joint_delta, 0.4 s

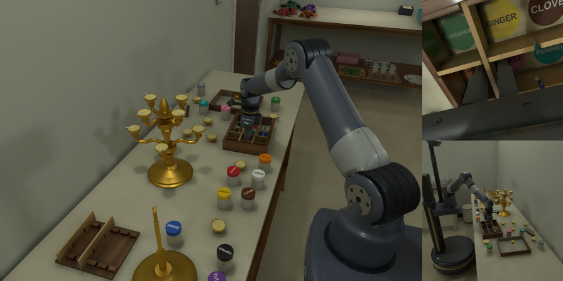R joints 51 63 58 0 59 -51, 427 -459 30, 0 0 -100, 0 -100 0, 15. Torso joints 507. Base. Camera 263 566 729, 24 -79 -57, -96 -29 0

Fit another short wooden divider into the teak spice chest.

R489407555500537501500 B500500500
